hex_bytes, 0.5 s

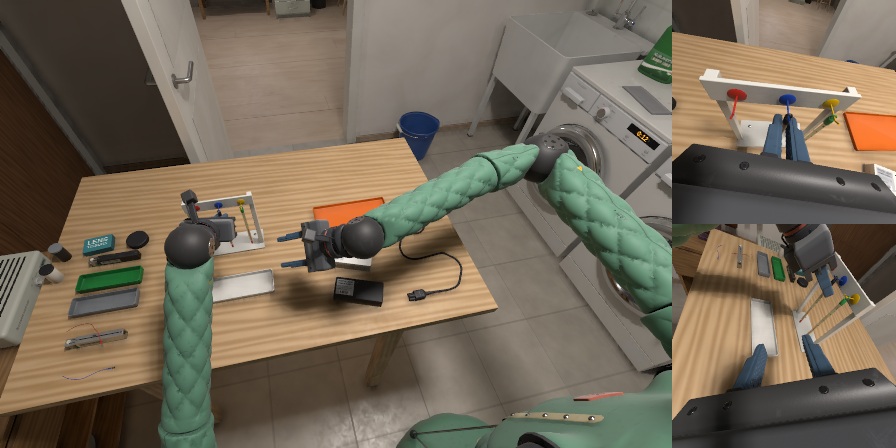R -109 659 437, -84 52 17, -17 -54 82, 50. L -278 650 529, -4 58 81, 100 -1 5, 7. Camera 1623, 1 78 62, 100 -2 0

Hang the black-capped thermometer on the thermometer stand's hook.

8027FF8018018018008C18157F882C8077E780AC32
